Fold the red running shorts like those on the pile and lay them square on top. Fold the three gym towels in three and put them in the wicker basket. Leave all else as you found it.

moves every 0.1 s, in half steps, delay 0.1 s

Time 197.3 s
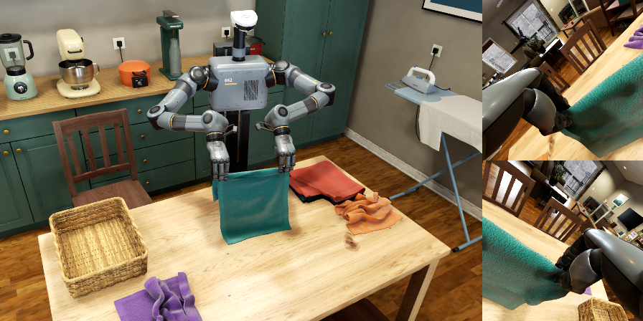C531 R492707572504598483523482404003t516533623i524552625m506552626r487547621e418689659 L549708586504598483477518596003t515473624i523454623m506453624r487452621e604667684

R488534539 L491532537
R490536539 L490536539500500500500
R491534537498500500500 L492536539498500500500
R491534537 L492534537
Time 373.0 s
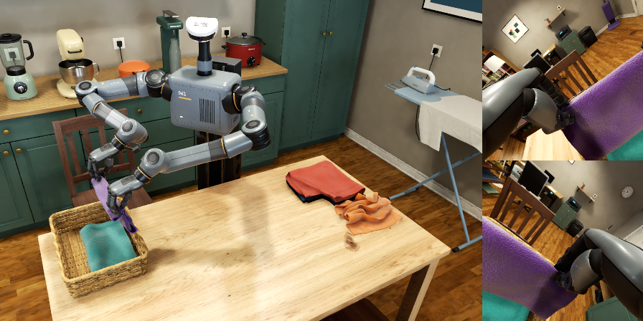C531 R375711572478597487417474450004t510530623i524549625m506553627r487550622e344663658 L402713527478597487583526550005t521472624i524449625m506451626r487452621e520657563

hold
hold
R502500500
hold
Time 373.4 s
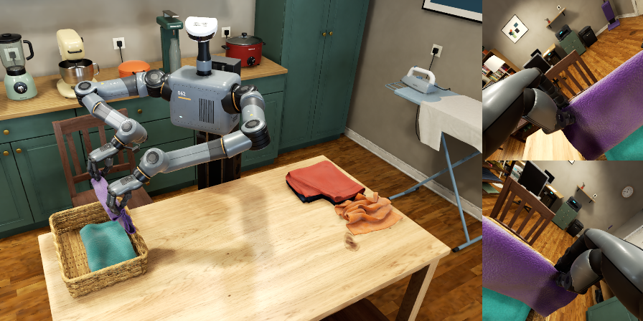C531 R374711573478597487417474450004t510530623i524549625m506553627r487550622e344663658 L402713527478597487583526549005t521472624i524449625m506451626r487452621e520657564

hold
hold
hold
hold
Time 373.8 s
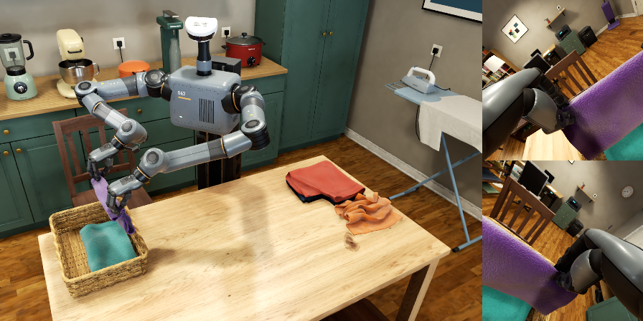C531 R374711573478597487417474450004t510530623i524549625m506553627r487550622e344663658 L402713527478597487583526549005t521472624i524449625m506451626r487452621e520657563

hold
R500498500
R500500500 L500502500
R500512500e500512500 L500512500e500512500
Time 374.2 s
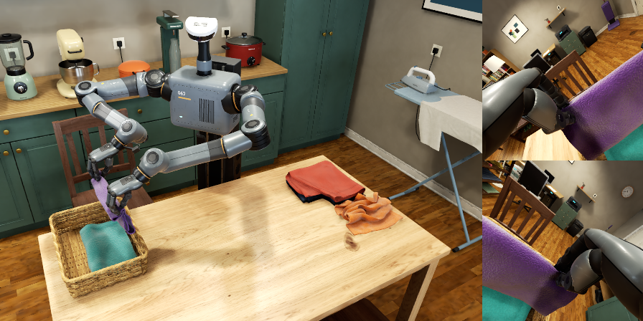C531 R374711573478597487417474450004t510530623i524549625m506553627r487550622e344663658 L402713527478597487583526549005t521472624i524449625m506451626r487452621e520657563

R500528500e500528500 L500526500e500528500
R500542500e500540500 L500542500e500542500
R500550500e500548500 L502552498e502548500
R500552500e500550500 L502554500e502550500
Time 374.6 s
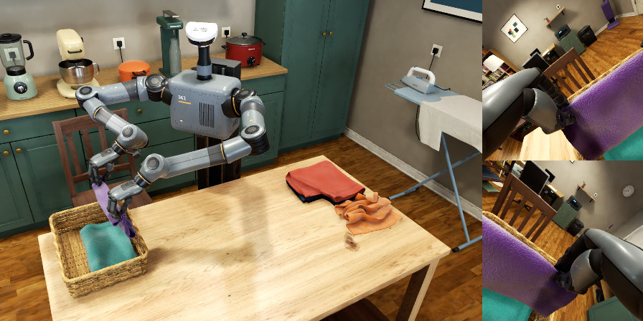C531 R374718573478597487417474450004t510530623i524549625m506553627r487550622e344668658 L401720527478597487583526549005t521472624i524449625m506451626r487452621e520662563

R502548500e500548500 L502548500e500548500
R502540500e500542500 L500540500e500542500
R500536502e500536502 L500534500e500538498
R498536502e500536502 L500536502e500538498
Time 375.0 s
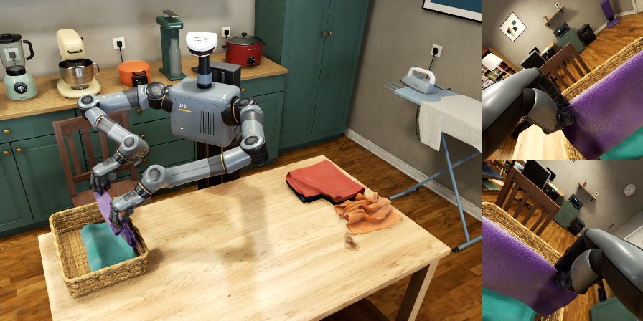C531 R374728573478597487417474450004t510530623i524549625m506553627r487550622e344678658 L402730527478597487583526549005t521472624i524449625m506451626r487452621e520672564

R500538500e500540500 L500538502e500538500
R500534500e500536500 L500532500e500532500
R500520500e500528502 L500518500e502524498
L500506500e502512500
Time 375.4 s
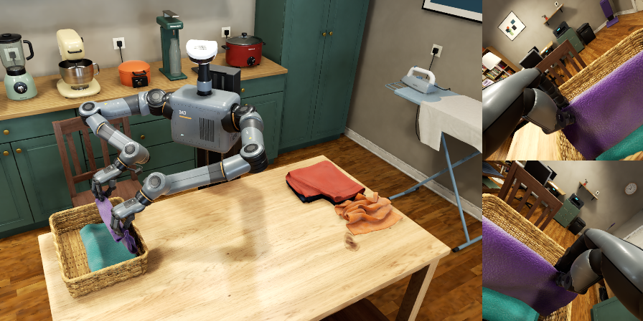C531 R374736573478597487417474450004t510530623i524549625m506553627r487550622e344686658 L402737527478597487583526549006t521472624i524449625m506451626r487452621e520680564

hold
hold
hold
hold
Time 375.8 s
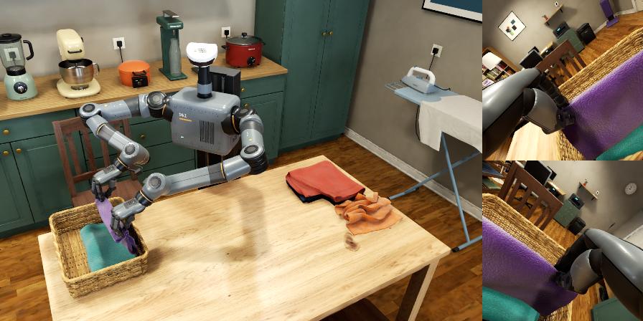C531 R374735573478597487417474450004t510530623i524549625m506553627r487550622e344688658 L402737527478597487583526549006t521472624i524449625m506451626r487452621e520682563

hold
hold
hold
hold
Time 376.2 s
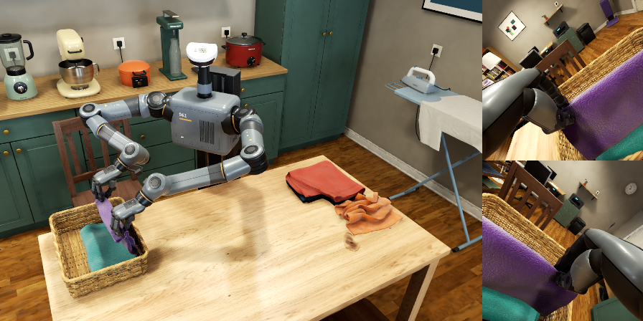C531 R374736573478597487417474450004t510530623i524549625m506553627r487550622e344688658 L402738527478597487583526549006t521472624i524449625m506451626r487452621e520682563

R504504504 L500502500500502500500
R507508507500502500500 L500506502
R509512507500504500500 L500510502500504500500
R511516509500506500500 L500516502500506500500
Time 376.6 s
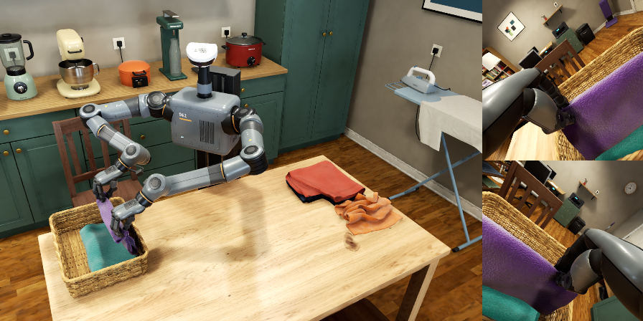C531 R375737573478597487417474451004t510530623i524549625m506553627r487550622e344689658 L401739527478597487583526549006t521472624i524449625m506451626r487452621e520682563

R511522509500506500500 L500520502500506500500
R511526509500506500500e505514490 L500524502500506500500
R507528507500506502500e505510488 L500526502500508500500
R504530504500506502500 L500528502
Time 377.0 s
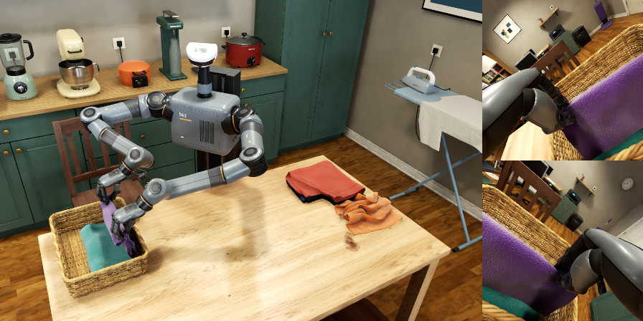C531 R377742575477597488414475455004t510530623i524549625m506553627r487550622e345692656 L401743528477597488586526545005t521472624i524449625m506451626r487452621e519684564

R500530502500504500500 L498530500500504500500
R496532500 L496532498
R492528497 L492528497498500502500
R486524495498500502500 L490524495
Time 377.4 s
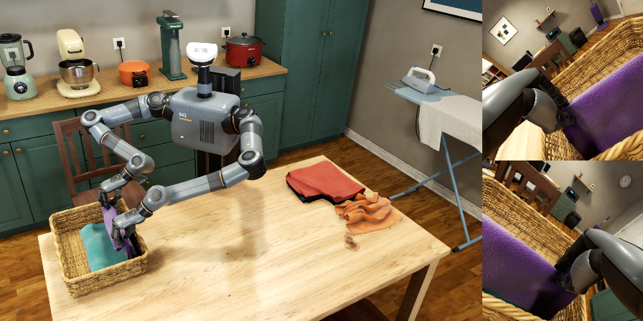C531 R377748575477597489414474457004t510530623i524549625m506553627r487550622e346695655 L401750527477597489587526543005t521472624i524449625m506451626r487452621e518688564

R483520490498500504500 L485520493498500504500
R477516488498500504500 L479516488
R475516488498498504500 L477516488498500504500
R473518489497498506500 L477516488497498506500
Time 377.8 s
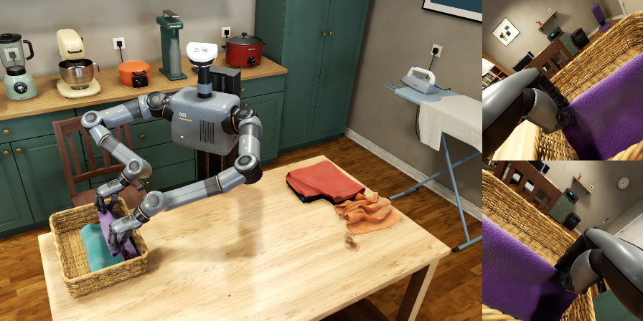C531 R373752573475596487414472457004t510530623i524549625m506553627r487550622e346696655 L397754525475596487586528543005t521472624i524449625m506451626r487452621e515693565

R477518490497498506500 L481518488497498506500
R479516490497498506500 L481516490497498506500
R481514490498498504500 L485514491
R485512493498498504500m500484491 L489512493498500504500
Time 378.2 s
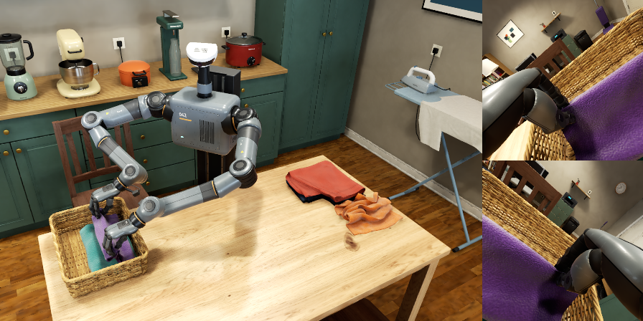C531 R368756570471595485416468456004t510531623i524549625m506553627r487550622e346697656 L392758523471595486584532544005t521472624i524449625m506451626r487452621e511699566

R488508495 L490508495498500504500
R492506497 L494506497
R496502498500500502500 L496500498498500502500
R498500500
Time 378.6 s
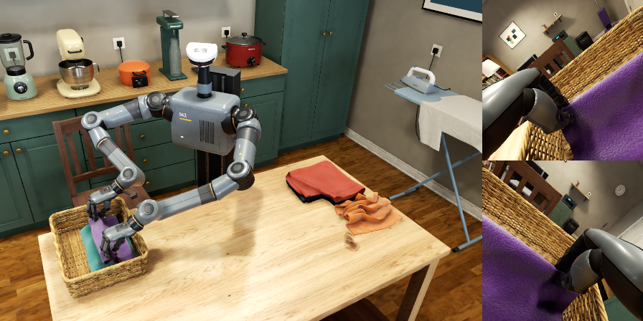C531 R365758569470594484417466456004t510531623i524549625m506553627r487550622e346698656 L390759522470594485583534544005t521472624i524449625m506451626r487452621e508702567

L500500500
hold
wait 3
R498498500r500498499 L498498498i498522489m500512493
R494498497t509526491i499490495m500494495r500505500 L494498497500500500500t499474491i499512495m500503497r499492502
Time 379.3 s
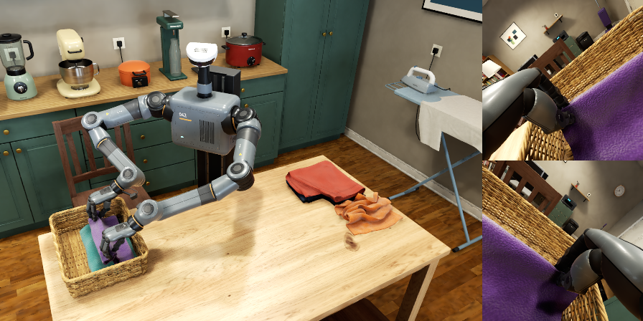C531 R365758569470594484417466456004t510531623i524549625m506553627r487550622e346698656 L390759522470594484583534544005t521472624i524449625m506451626r487452621e508703567

R492498495t507503499i501513501m500511498r498517501 L492498497t496497498i501488501m500486500r498477502
R492498497t507482501i503529501m500524499r498527501 L492498495t496516500i502474501m500473500r497468500
R492498497t506475501i503528500m500524498r498527499e498490500 L492498495t496521500i502474499m500473499r498475500
R492498497t503477500i502520498m500517498r498517498 L492498497t498521500i502482498m500482498r499488499
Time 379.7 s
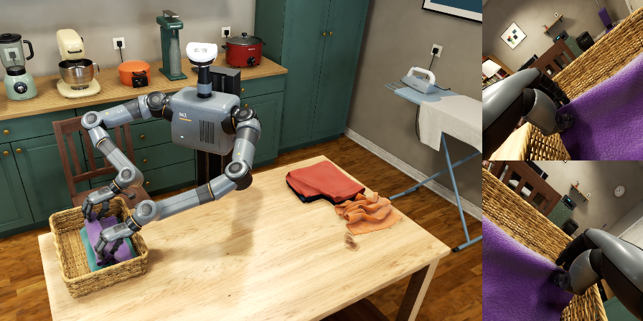C531 R364758568470594484417466456029t516524624i525569626m506570626r485571623e346697657 L389759521470594484583534544030t518478624i525431627m506431626r485426622e506702567

R494498495t501491499i501510498m500510498r499508498 L492498499t499509499i501489498m500489498r499494499
R494498495i500504499 L494498497t500501499i500495499m500495499
R494498495t499501500 L494498495t500498500
R492498497 L492498495
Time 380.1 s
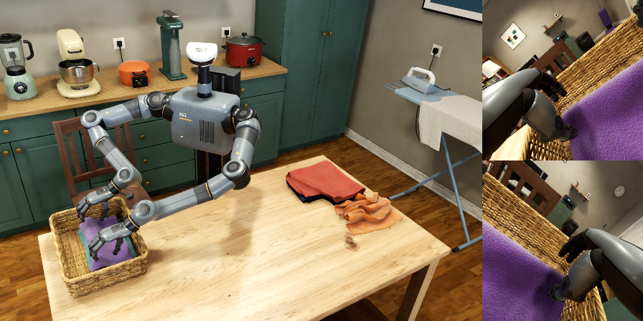C531 R362757567470594484417466456058t518509623i527583624m506583624r484584621e346696656 L387759520470594484583534544058t517491623i527416625m506416624r484417621e504702568

R492498497 L492498497
R492498497 L492498497
R492496495 L492498497
R492496495 L492498497
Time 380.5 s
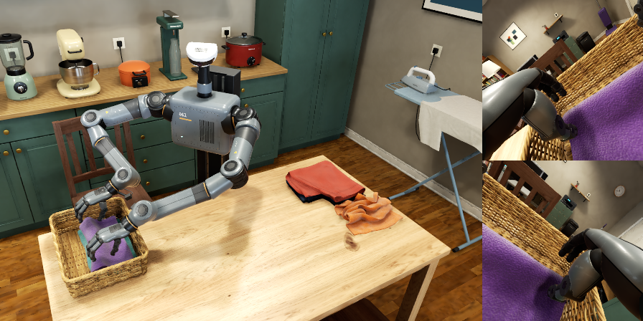C531 R361757567470594484417466456058t517509624i527584624m506584624r484584621e345696657 L385758519470594484583534544057t517490623i527416624m506416624r484417621e502701568

R492498497 L494498495
R492498497 L494498495
R494498495 L492498497
R494498495 L492498497
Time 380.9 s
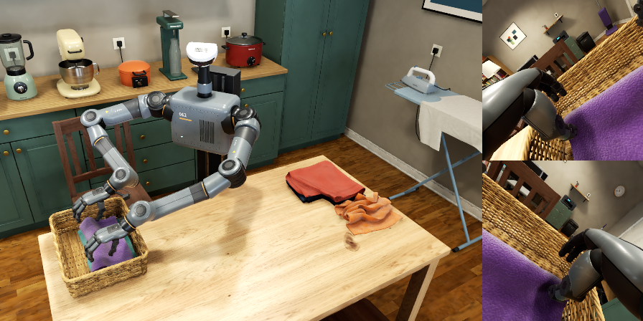C531 R359757566470594484417466456058t517509624i527584624m506584624r484584621e345695657 L384758519470594484583534544057t517490623i527416624m506416624r484417621e500700568

hold
hold
hold
R502502502503500494500 L502504502505500494500e490474495
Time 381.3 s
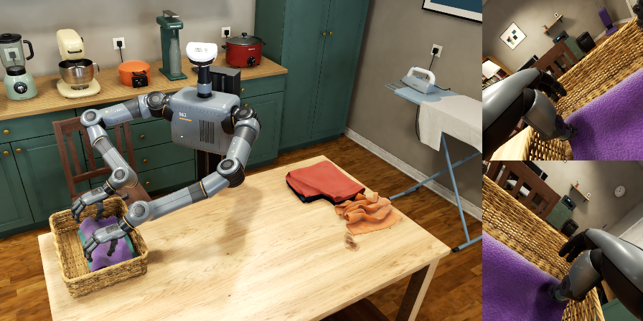C531 R358756565470594484417466456058t517509624i527584624m506584624r484584621e345695657 L383758518470594484583534544057t517490623i527416624m506416624r484417621e499700568

R504506502505500486500 L504508504507500487500
R504510504507500485500 L504508502507500485500
R504512504507500485500 L504510504507500485500
R504514502507500485500 L504512500507500485500
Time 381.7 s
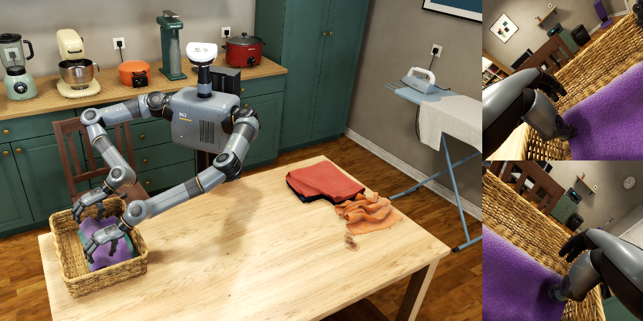C531 R359758566478597488414475455058t517509624i527584624m506584624r484584621e345694658 L384760519478597489586525545057t517490623i527416624m506416624r484417621e496693567

R504514500507500487500 L504514500507500485500
R500516500507500489500 L502516500505500488500
R500520500505500490500 L500520500505500490500
R500522500503500492500 L500522498505498492500e473500510
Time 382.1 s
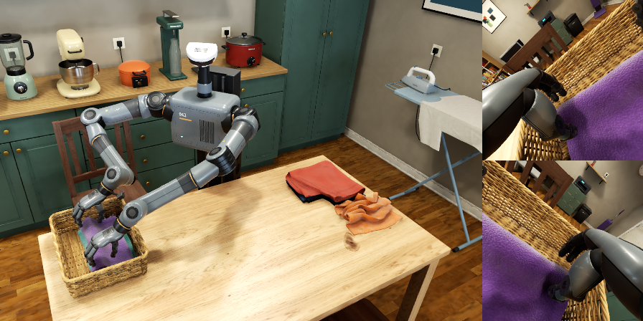C531 R360762566487599493413486454058t517509624i527584624m506584624r484584621e345694658 L385763519487599493588515546057t517490623i527416624m506416624r484417621e490688568

R500522500503500494500 L500522500503500494500e477504508
R500522500 L500520502e486510505
R500522500 L500522500500500498500e491514507
R500522500 L500522500e491514507
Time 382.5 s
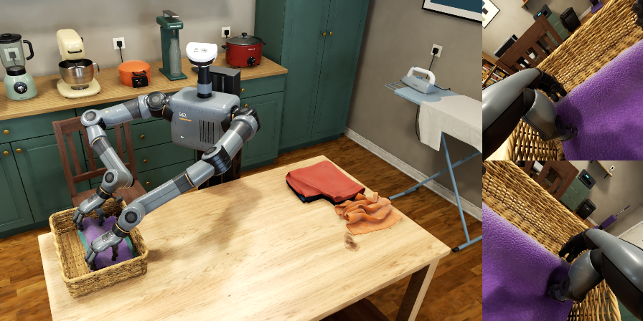C531 R360767566491599495412490453058t517509624i527584624m506584624r484584621e345696658 L385768519491599495588511546057t517490623i527416624m506416624r484417621e486688570

R500520500 L500520502
R500512502 L500512500
hold
Li500501500
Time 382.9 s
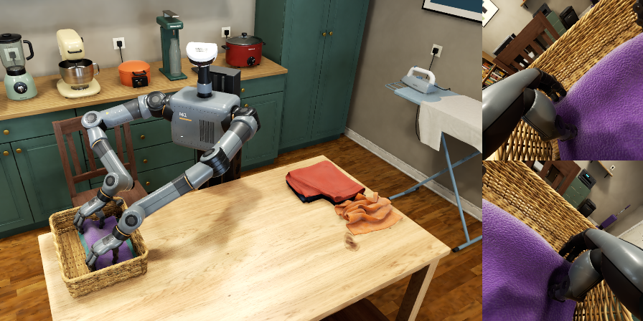C531 R360770566491599495412489454058t517510624i527584624m506584624r484584621e345698658 L385771519491599495588510546057t517490623i527416624m506416624r484417621e484691571

hold
Lm500501501
R500504500502500498500 L500504498
R500508500 L500508500502500498500i500501501
R500510498 L500510500t500501500
R500510500500500498500 L500510500
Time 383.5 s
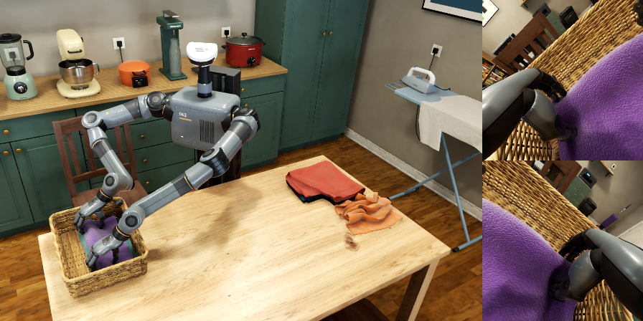C531 R360770566491600496412490454058t517510624i527584624m506584624r484584621e346698658 L385772519491600495588510546057t517490623i527416625m506416625r484417621e483691572

L502508498500500498500i500501500
R500504500i500500501m500499501 Lt501501501
hold
hold
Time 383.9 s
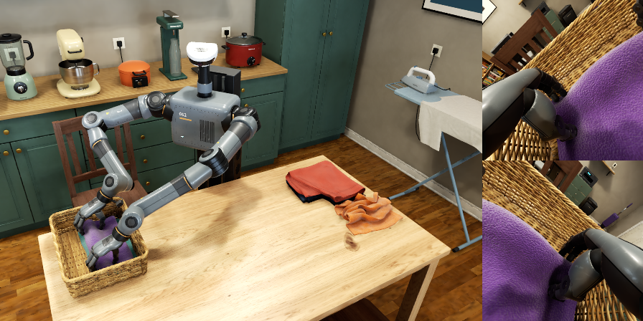C531 R360771566492600496412491454057t517510623i527584625m506584624r484584621e346698658 L385772519492600496588509546057t517490624i527417625m506416625r484417621e483692572

Ri500499500 Lt501501500i500500499
Lm500501499r500502500
R500504498i500499500 Lt500496499i500503499m500502499r500505500
Lt500491499i500506500m500504499r501506500
Lt500493499i500505500
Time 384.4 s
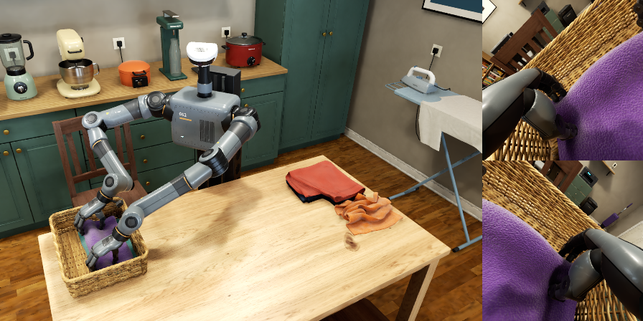C531 R360771566492600496412491454057t517510623i527584625m506583625r484584621e346698657 L385772519492600496588509546054t517488624i527418624m506417624r484420621e483692572

Rt501494501i500505500m500506500r500505500 Lt500497500i500501500m500501500r500501500
R496504498502500498500t501486500i501512499m500513499r499511500 L498504496500498498500t500508501i501492501m500493501r499491501
R494504497502500496500t501480499i502518499m500519499r499514500 L494506495502498496500t500517501i502484501m500484501r498483500
R492504497t500480497i502517498m500516498 L492506495502500496500t500519500i502484500m500483500r498483500
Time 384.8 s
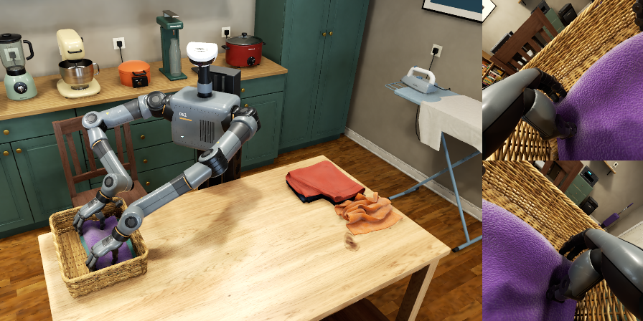C531 R360771566493600496412492453072t517503624i528592625m506593625r483592621e346698657 L385772519493600496588508547057t517489624i527415625m506415625r484417622e482692572

R492504497502500498500t500485497i501506500m500505500 L494504495t500517499i501487499m500486500r499487499
R494504497502500498500i500498500m500498500r500502500e498492498 L494504497500500498500t500513498i501494499m500494499
R496502498500500498500t499495499i500495501m500496501 L496504496500500496500t500510498i500499500m500499500
R496502498500500498500t499499500 L494504495
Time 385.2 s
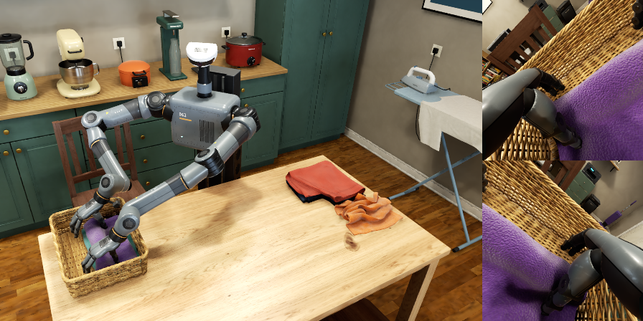C531 R358772566495600498412494453096t517487622i529602624m506602624r483599621e346697657 L383773518495600497588506547090t517506624i528400625m506399625r483401621e479694575

R494502497502500496500t499502500 L494502495502500498500m500501500
R494502497t499504501 L494502497502500498500t500501499
R492500495500500498500t499505501 L494502495t500499500
R492500495500500498500t500506502 L494502495500500498500t500497500
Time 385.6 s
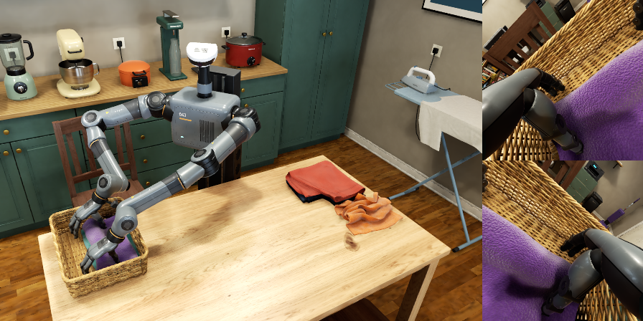C531 R358772565497600499412497453096t517486621i528599625m506599625r483599621e345697657 L382773518497600499588503547095t517512622i528401625m506400624r483401621e474696578

Rt500507502 L496504498t500496501
R496502500500500500500t500507502 L498504500500500498500t500495501
Rt500507502 Lt500494502
Lt500494502
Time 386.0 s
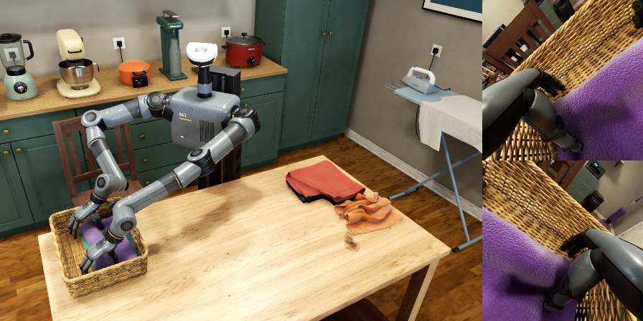C531 R357772565499600499412498453092t517491623i528599625m506599625r483599621e345696657 L382774518499600499588501547093t517511622i528401625m506401624r483401621e470698582

Rt500506501 L498500498t501494502
Lt501494501
hold
Lt500495501
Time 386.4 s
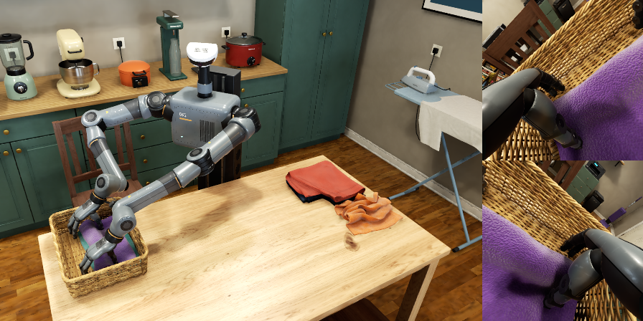C531 R357772565499600499412499453088t517495624i528599625m506599625r483599621e345696657 L382773518499600499588501547089t517506623i528401625m506401624r483401621e469698583

R500502498
R500500498500500504500 L496498496496500504500
R500496500495500510500 L496492496493500509500
R502494502493500513500t501502501 L502492498493500513500
R504494502493500515500 L506494503493500515500e550470460
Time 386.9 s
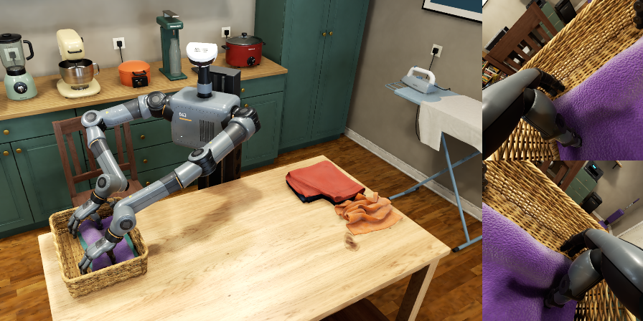C531 R357771565496600498412495453087t517496624i528599625m506599625r483599621e345697657 L381772517496600497588505547087t517504624i528401625m506401624r483401621e473696579

R506496503493500515500 L508496503492500517500t500499500
R506498503493500515500t500501500 L510498501492500517500
R508500503493498513500 L509502507495500514500t499500500e538506479
R510500503495498510500 L509504509497502510500t499501500
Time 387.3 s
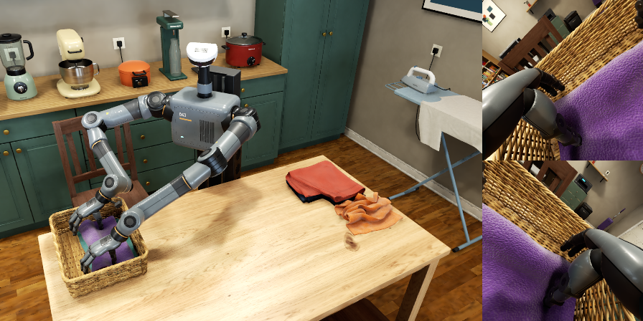C531 R357770565485599492413483454087t517496624i528599625m506599625r483599621e346698657 L382771517485598491587517546086t518503624i528401625m506400624r483401621e483692572

R512502505497500508500 L511504509499502508500t499502500
R515502507497500506500t500499499 L513502507499500506500t499503499
R517504508498500504500t500497499 L516502505498500504500t500504499
R517504508 L516502505t500505499
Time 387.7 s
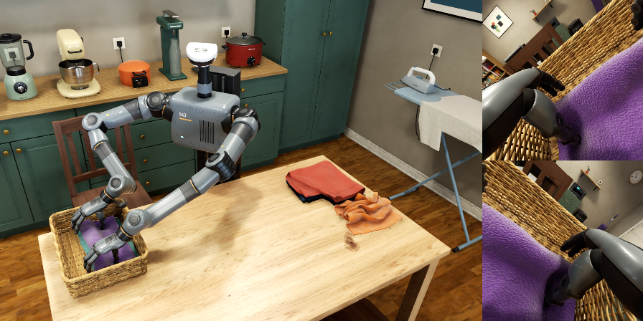C531 R359769566479597489414477454084t517498624i528599625m506599625r483599621e346699657 L384771519480597490586523546085t516502625i528401625m506400624r483401621e490695569

R515504507t500495499 L516502505
R515504507t500495499 L514504505t500505499
R515504507t500494499 L514502505t500505499
R515504507t500494499 L514502505
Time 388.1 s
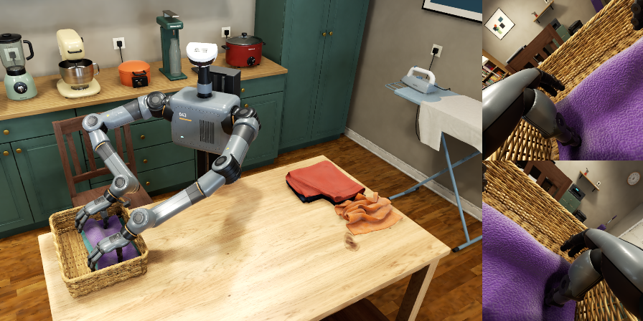C531 R362769567479597489414476455086t517497624i528599625m506599625r483599621e346700657 L387771520479597489586524545087t516504624i528401625m506400624r483401621e495697568

R513502507 L514504503
Rt500495499 Lt500504499
R504504500 L502502500
R502504500 Lt500504498
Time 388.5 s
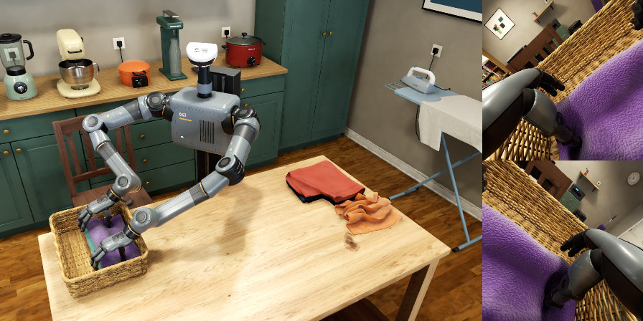C531 R364769569479597489414476455088t517494624i528599625m506599625r483599621e346701657 L389771522479597489586524545088t517505624i528401625m506400624r483401621e498697567

hold
Lt501504498
Lt501503499
R502500502t500504500i499495500m500495500r500495500 L500498498t501494500i500505500m500505500r500505500
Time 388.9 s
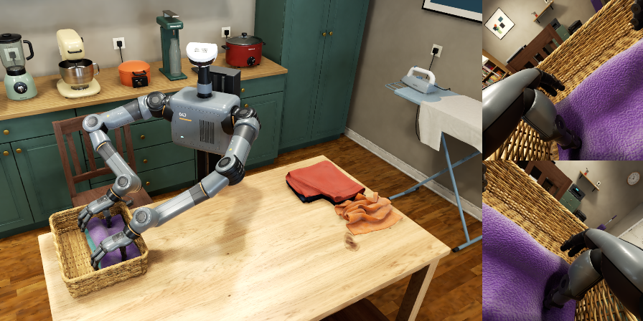C531 R364769568479597489414476455089t517494623i528599625m506599625r483599621e347701657 L389771522479597489586524545089t516507623i528401625m506400624r483401621e498697567

R502490500500500498500t500511500i499489500m500489500r501490500 L500490500t500487501i499510500m500511500r501511500
R502478500502500496500t500512500i499488500m500488500r501488500e496482500 L500478500502500498500t500484501i499511500m500512500r501512500
R502464498502500496500t500512500i499488500m500488500r501488500 L498464498502500496500t500486501i499511500m500512500r501512500
R500452498503500494500t500512500i499489500m500489500r501489500 L498452498503498494500t500489500i499511500m500511500r501511500
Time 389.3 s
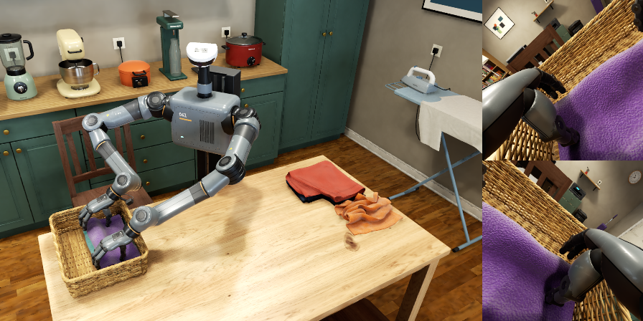C531 R364767569480597490414478454070t517503624i527589625m506590625r484590621e346699657 L390768522480597490586523545069t517496623i527410625m506410624r484410621e499695567

R500442500505498492500t500507500i500496500m500498500r501494500 L500442500505496490500t500495500i500503500m500502500r500505500
R498432500507494491500t499500500i500499500m500499500r500499500 L502434502507494489500t500502500i500501500m500501500r500501500e486416499
R498430498507490489500t500503500i500498500m500497500r500498500e495478510 L504430504507492489500t500498500i500503500m500503500r500502500e486418503
R496432498507490487500t500509499i500494499e490452517 L507432507507490487500t501490499i499507499e489428505
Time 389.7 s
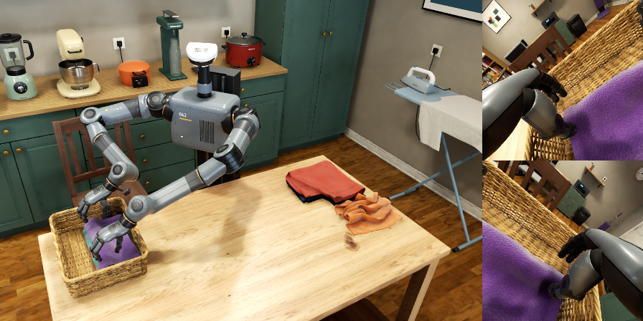C531 R365757568485598492414482453052t517512624i527580625m506582625r484581621e344692659 L389759521485598492586517548052t517487624i527418625m506418624r484419621e496681566

R494434497507490487500t500501500i500498500m500499500 L511432507507490487500t500499500i500501500m500501500r500502500e497432508
R494436495507490489500t500503500i500498500m500498500 L515436509507490489500t500496500i500503500m500502500
R498446496507492489500t500498500i500502500m500499500 L515448509507492489500t499503500i500499500m500501500
R496456498505494490500i500501500m500499500 L513458507505494490500
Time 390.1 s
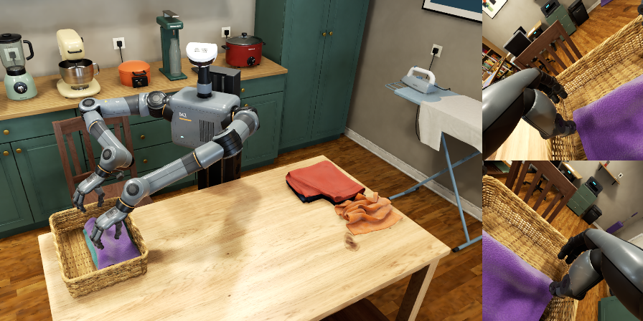C531 R364741568495600497417494445046t517516624i526577625m506579625r485579621e342683663 L392743523495600497583506555046t517484624i526422625m506421625r485421621e496667567

R496468498503494494500 L510468505505496494500t500502500
R498480498502496496500 L506480505502496496500
hold
L500498500
